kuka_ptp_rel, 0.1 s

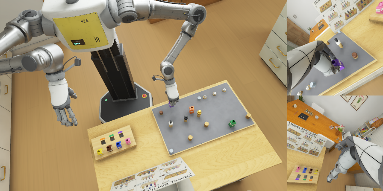R joints 99 42 -65 104 -109 94 -99, 562 11 548, 0 0 -100, 100 0 0, 104, tips 9 -10 133, 25 112 135, 7 113 135, -11 113 131. L joints -20 71 -44 122 -17 -47 94, 334 420 87, 0 0 -100, -98 -21 0, 10, tips 15 -31 134, 17 -68 135, 7 -47 73, -11 -45 64. Torso joints 874. Base. Camera 951 365 1253, -51 -9 -86, 5 99 -13

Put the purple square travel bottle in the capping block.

L: PTP_REL {A1 2.77, A2 -2.21, A3 -1.60, A4 1.37, A5 1.26, A6 -4.05, A7 -1.73}
L: GRIP(0.0)
L: SET_middle({middle_x 0.0, middle_y 0.0, middle_z -1.0})
